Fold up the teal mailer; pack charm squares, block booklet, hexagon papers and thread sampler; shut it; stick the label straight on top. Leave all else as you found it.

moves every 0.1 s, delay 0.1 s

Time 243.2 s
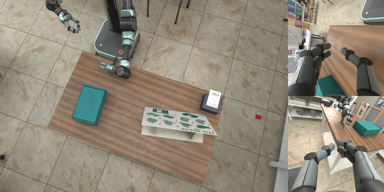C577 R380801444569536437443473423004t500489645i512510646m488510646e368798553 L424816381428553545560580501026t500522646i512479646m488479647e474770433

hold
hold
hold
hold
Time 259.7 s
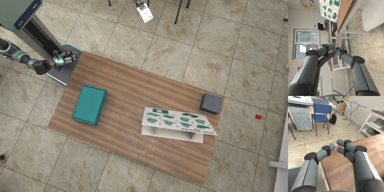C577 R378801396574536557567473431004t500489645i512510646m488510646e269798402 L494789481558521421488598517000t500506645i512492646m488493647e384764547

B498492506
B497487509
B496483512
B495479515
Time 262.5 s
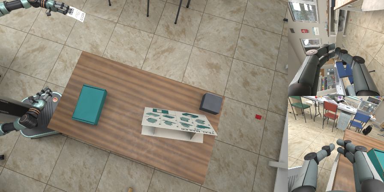C577 R338801327513536592596473497004t500489645i512510646m488510646e256798255 L361788469596521484480598503000t500505645i512492646m488493646e236764439

B485424556
B486425555
B486426554
B486428552
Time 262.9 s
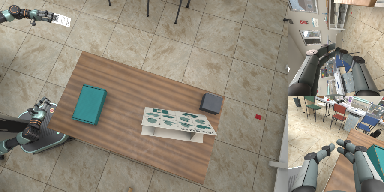C577 R337800311497536593595473513004t500489645i512510646m488510646e268798226 L336788454598521500479598500000t500505645i512492646m488493646e218764404

B486431550
B487433549
B487433549
B487436548
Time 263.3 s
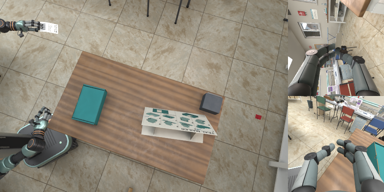C577 R338801296484536592592473527004t500489645i512510646m488510646e282798201 L316789437597521514480598497000t500505645i512492646m488493646e208764370

B487439545
B487441543
B488444541
B489447539
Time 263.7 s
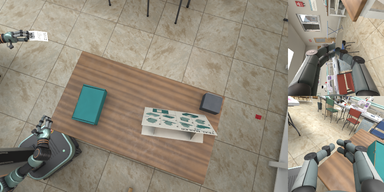C577 R341801282472536589588473539004t500489645i512510646m488510646e298798182 L302788420594521527480598494000t500505645i512492646m488493646e202764340

B490450537
B490454534
B491458531
B492462528
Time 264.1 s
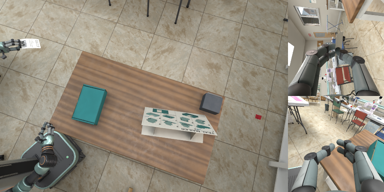C577 R345801272463536586584473547004t500489645i512510646m488510646e312798168 L292788405591521536481598492000t500505645i512492646m488493646e200764315

B492465526
B493470522
B494474519
B495478516
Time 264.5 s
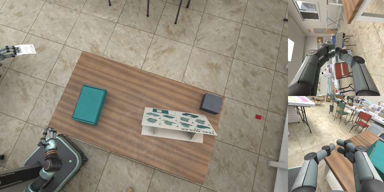C577 R348801265457536583580473553004t500489645i512510646m488510646e322798159 L286788394588521542481598491000t500505645i512492646m488493646e201764298

B496482513
B497486510
B498491507
B498495504
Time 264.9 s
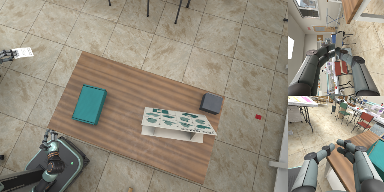C577 R350801263455536582579473556004t500489645i512510646m488510646e327798155 L283788389587521545482598490000t500505645i512492646m488493646e202764291

hold
hold
hold
hold
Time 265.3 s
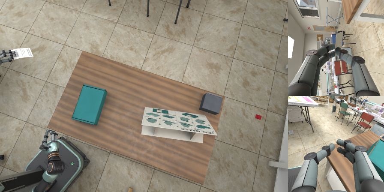C577 R350801263454536581579473556004t500489645i512510646m488510646e327798155 L283789389587521545482598490000t500505645i512492646m488493646e201764290

hold
hold
hold
B499500499
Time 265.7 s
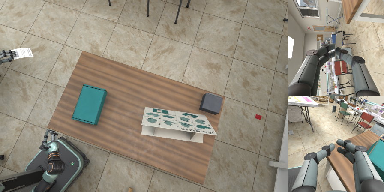C577 R350801262454536581579473556004t500489645i512510646m488510646e327798155 L283789389587521545482598490000t500505645i512492646m488493646e201764290

B491500492
B480500481
B472500475
B477500480
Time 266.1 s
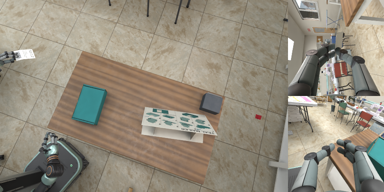C577 R349801255458536583581474552004t500489645i512510646m488510646e321798147 L288789384589521541481598491000t500505645i512492646m488493646e201764288

hold
hold
hold
hold
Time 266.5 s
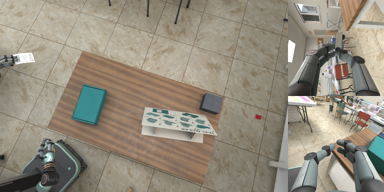C577 R348801251460536584582473551004t500489645i512510646m488510646e319798145 L289789382589521540481598491000t500505645i512492646m488493646e201764287

hold
hold
hold
hold
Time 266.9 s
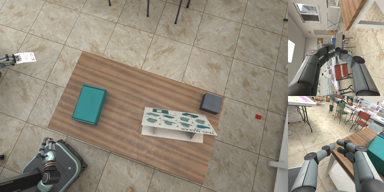C577 R348800251459536584582473551004t500489645i512510646m488510646e319798145 L288788381589521540481598492000t500505645i512492646m488493646e201764288

hold
hold
R512498507499501500500 L511498488500503501500
R525496517497503501500 L524498477500507502500
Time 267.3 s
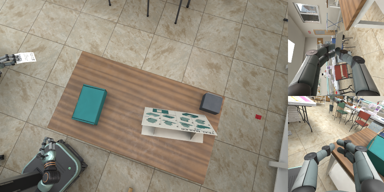C577 R349800252460537584582474551004t500489645i512510646m488510646e321798146 L290789380590521538481598492000t500505645i512492646m488493646e202764287

R538495528493505506500 L537501469500510502500
R546495534489507511500 L545503466499511502500
R550494537486509514500 L549505464499511503500
R551493536485510515500 L551505463499511503500
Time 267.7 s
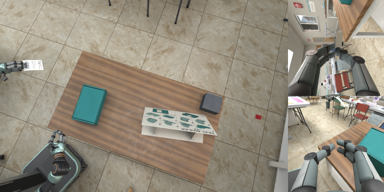C577 R368799266462543582589493545004t500489645i512510646m488510646e341799162 L308790366594525524476597494000t500506645i512492646m488493646e209772285

R550493534485511516500 L550504465499510503500
R551493534485513517500 L552504466500509504500
R551493533485514516500 L553504468500508505500
R552493533484515516500 L555503469500508505500
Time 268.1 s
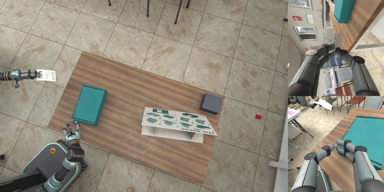C577 R390797281464552577593524527004t500489645i512510646m488510646e361791180 L331793351595530512470595497000t500506645i512492646m488493646e227783282

R553493533484517517500 L555502469501508506500
R552494532485518517500 L554501469501507507500
R547496528486517515500 L552499470501507507500
R542497525487516512500 L552497469500507506500
